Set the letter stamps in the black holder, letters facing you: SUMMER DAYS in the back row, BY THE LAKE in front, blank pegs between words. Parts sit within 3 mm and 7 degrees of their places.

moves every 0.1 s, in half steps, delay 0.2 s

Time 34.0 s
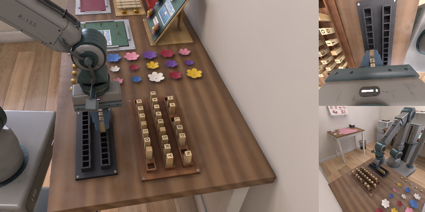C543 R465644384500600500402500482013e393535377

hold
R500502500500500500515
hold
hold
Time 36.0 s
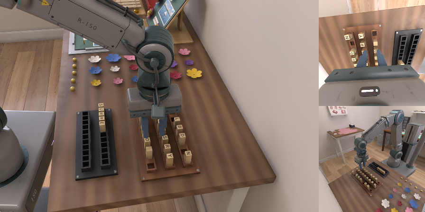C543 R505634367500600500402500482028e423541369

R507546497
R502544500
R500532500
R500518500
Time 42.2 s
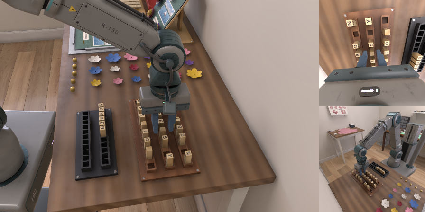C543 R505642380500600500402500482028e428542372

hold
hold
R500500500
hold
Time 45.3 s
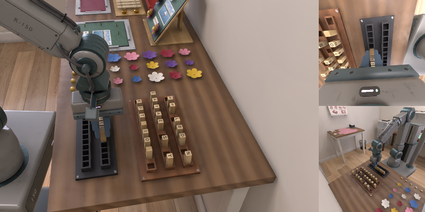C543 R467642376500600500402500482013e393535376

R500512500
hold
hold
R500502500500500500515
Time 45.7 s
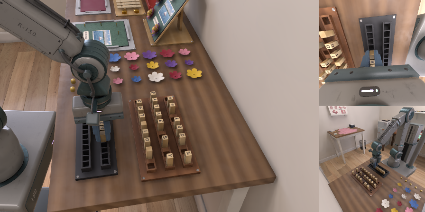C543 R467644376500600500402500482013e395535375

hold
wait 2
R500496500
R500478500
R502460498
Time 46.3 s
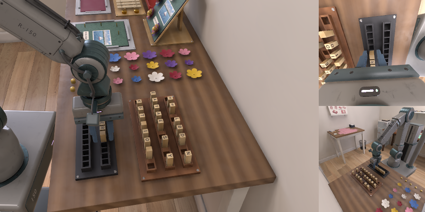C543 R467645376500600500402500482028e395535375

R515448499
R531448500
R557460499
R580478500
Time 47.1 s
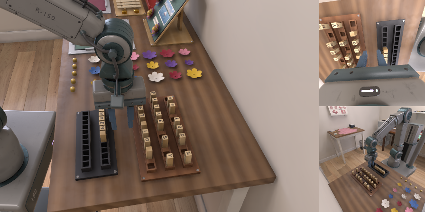C543 R485632375500600500402500482028e408536373

R596500501
R594502499
R586506499
R571512500
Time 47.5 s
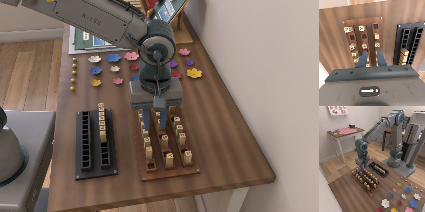C543 R504632375500600500402500482028e425541371

R545526501
R523540498
R506546499
R500544500
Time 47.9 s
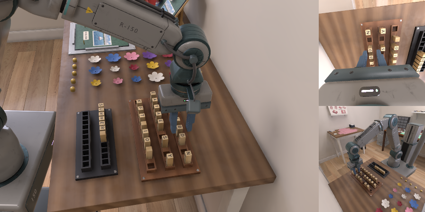C543 R517636375500600500402500482028e436546370

R498532500
R500518500
hold
hold
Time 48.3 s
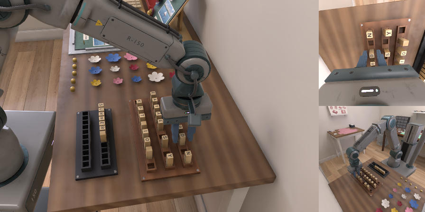C543 R517644375500600500402500482028e438547370

hold
R500500500500500500472
hold
hold
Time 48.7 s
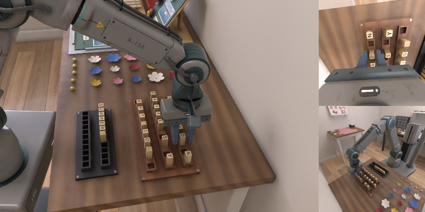C543 R517644375500600500402500482017e438547370

hold
R500498500
R500486500
R498472500
R498452500
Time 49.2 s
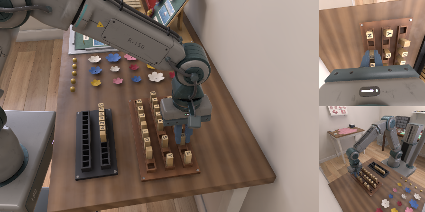C543 R517644375500600500402500482013e438547370

R492440498
R474440497
R450448496
R422466494
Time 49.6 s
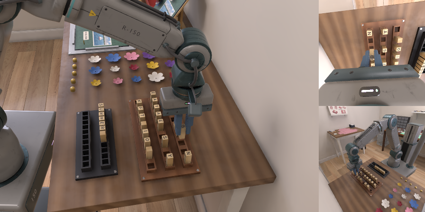C543 R515633375500600500402500482013e432544370

R404480493
R394492491
R392496490
R392500490
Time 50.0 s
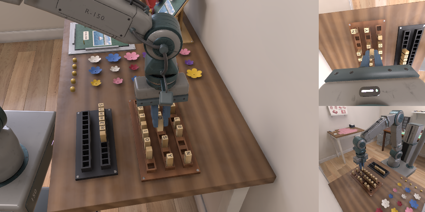C543 R498628374501600500402501482013e415538372

R394500491
R402504492
R414510493
R442524494
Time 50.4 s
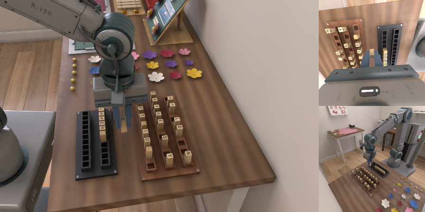C543 R476628372501600500402501482013e395535375

R470536496
R490544498
R498546500
R500540500
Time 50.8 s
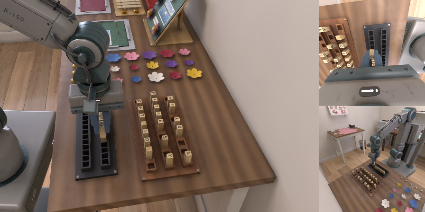C543 R468636371500600500402500482013e390535376

R500534500
R500526500
R500522500
R500518500
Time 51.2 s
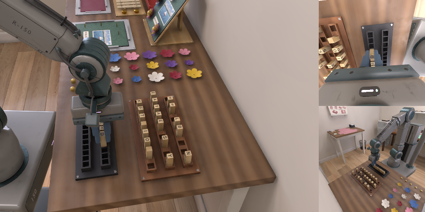C543 R468642371500600500402500482013e394535375

R500514500
R500508500
hold
hold
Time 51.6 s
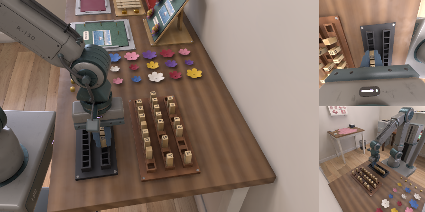C543 R468644371500600500402500482013e396535375

R500504500500500500515
hold
hold
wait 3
R500488500
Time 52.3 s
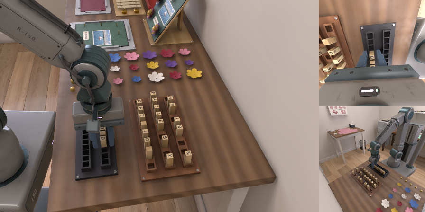C543 R468645371500600500402500482028e396535375

R500468500
R505452505
R516446511
R538454524
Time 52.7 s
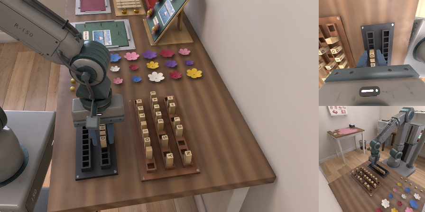C543 R468640372500600500402500482028e393535375

R559468541
R575486552
R583496556
R583500556
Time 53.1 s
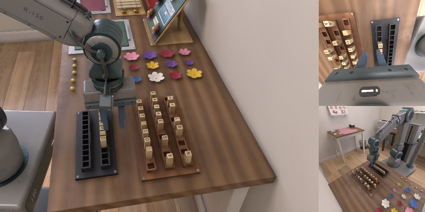C543 R479633379500600499402500482028e400535375

R581500555
R575504552
R566508546
R549520532
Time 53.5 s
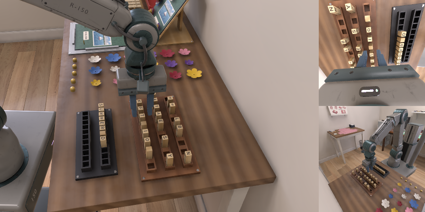C543 R495633389500600499402500482028e416538375

R529534518
R513544507e530510494
R504546503
R500536500
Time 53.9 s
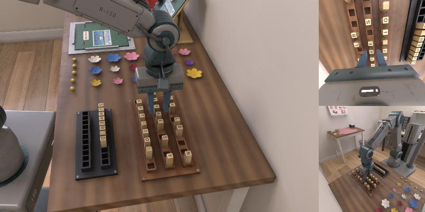C543 R502639394500600499402500482028e426541375

R498524500
hold
R500504498
hold
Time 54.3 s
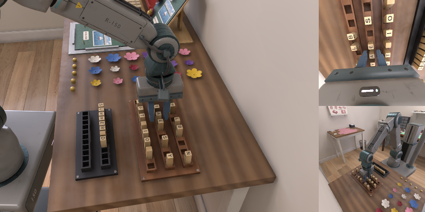C543 R502644394500600499402500482028e428542374

hold
hold
R500500500500500500472
hold
hold
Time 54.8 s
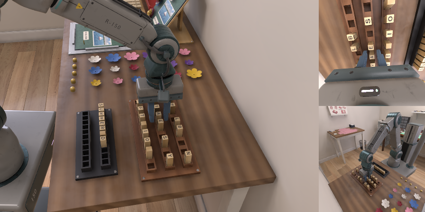C543 R502644394500600499402500482028e428542374

hold
R500498500
R500486500
R500472500
R498452500
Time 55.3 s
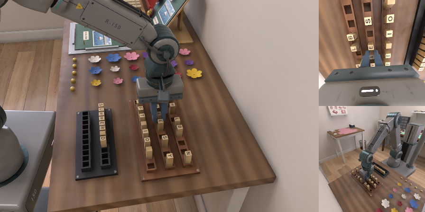C543 R502644394500600499402500482013e428542374

R495440497
R480438486
R467448473
R448466457
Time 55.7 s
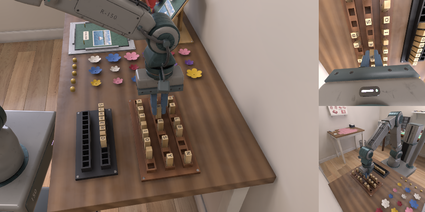C543 R502634394500600499402500482013e422540374

R435480446
R428492441
R429496439
R428500441
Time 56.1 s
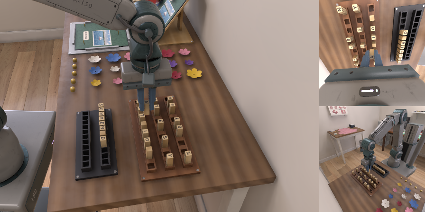C543 R491628385501600500402500482013e407536374

R428500441
R431504445
R440510451
R460524465
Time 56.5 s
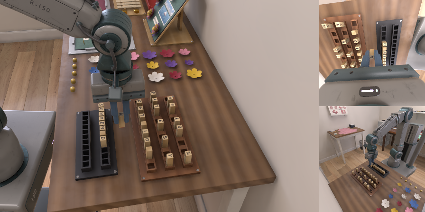C543 R476628373501600500402501482013e393535376

R481536482
R495544495
R498546500
R500540500
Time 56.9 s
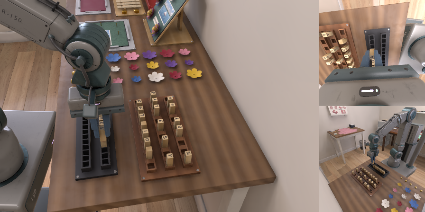C543 R469633367500600500402500482013e391535376

R500534500
R500526500
R500524500
R500518500
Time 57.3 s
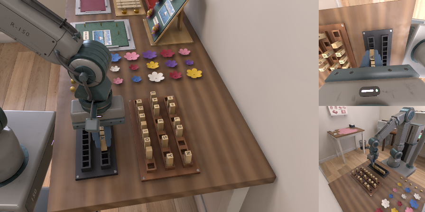C543 R469641367500600500402500482013e395535375

R500514500
hold
hold
hold
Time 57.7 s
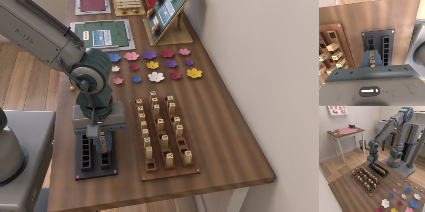C543 R469644367500600500402500482013e397535374

R500502500500500500515
hold
hold
hold
R500488500
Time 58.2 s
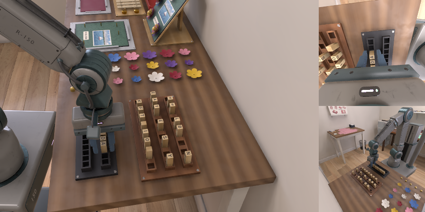C543 R469645367500600500402500482028e397535374

R500470500
R506452499
R519444496
R545452491
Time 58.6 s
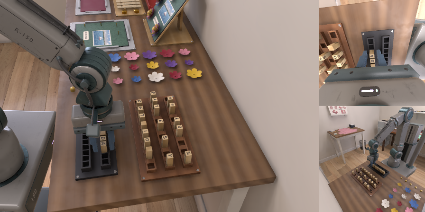C543 R469640367500600500402500482028e394535375

R572470486
R591488482
R596496481
R596500481
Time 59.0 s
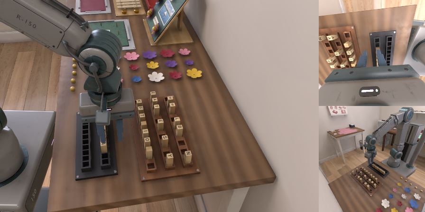C543 R482633364500600500402500482028e403536373

R596500481
R589504481
R578508485
R557520489
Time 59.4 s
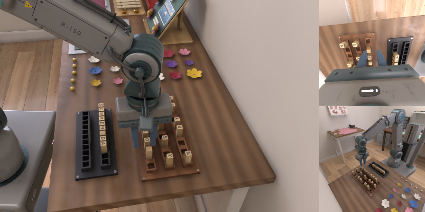C543 R499632361500600500402500482028e420540368

R534534493
R513544497
R502546498
R500536500
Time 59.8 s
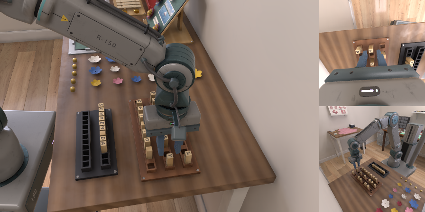C543 R509639359500600500402500482028e429543366

R500524500
R500510500
R500504500
hold
